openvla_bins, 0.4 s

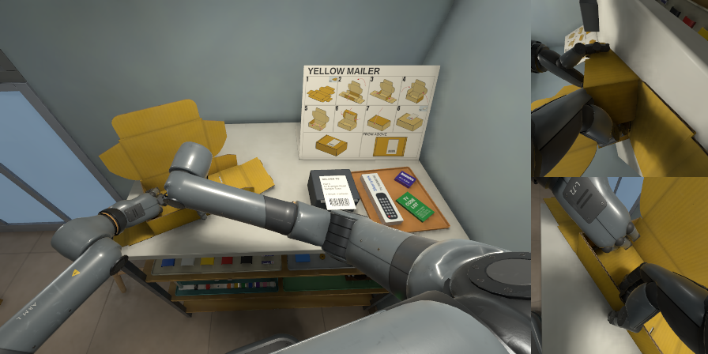R -192 100 668, 24 78 58, -67 -29 68, 21, tips 17 23 123, 25 58 122, 6 63 121, -14 64 121. L -338 76 682, -33 -16 93, -90 34 -26, 0, tips 16 -40 123, 24 -53 124, 6 -53 124, -13 -53 119. Base. Head -17 50. Camera 593, 0 -65 -76

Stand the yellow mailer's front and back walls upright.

128 104 99 128 128 128 148 128 120 127 129 138 127 128 137 128 127 140 128 129 128 128 129 129 128 0 128 128 128 128 128 128 128 128 128 128 128 128 128 128 128 128 128
